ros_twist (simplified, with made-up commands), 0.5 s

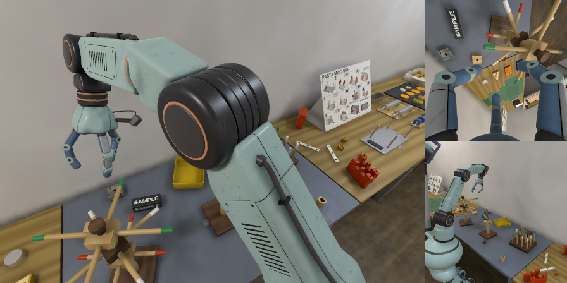R 477 262 350, -27 27 -92, -65 66 38, 76, tips 0 -37 146, 44 25 147, -44 25 147. Base. Head -28 42. Camera 46 170 730, 65 -35 -67, -47 -88 0

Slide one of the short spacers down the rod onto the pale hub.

twist: {linear: {x: 0.012, y: -0.027, z: -0.011}, angular: {x: -0.01, y: 0.00, z: -0.13}}
gripper: {position: 0.060}
thumb: {thumb_x: 0.000, thumb_y: 0.000, thumb_z: 0.000}
index: {index_x: -0.022, index_y: -0.013, index_z: 0.000}
middle: {middle_x: 0.022, middle_y: -0.013, middle_z: 0.000}
cmd_vel: {linear: {x: 0.000, y: 0.000}, angular: {z: 0.000}}
head: {pan: 0.00, tilt: 0.00}
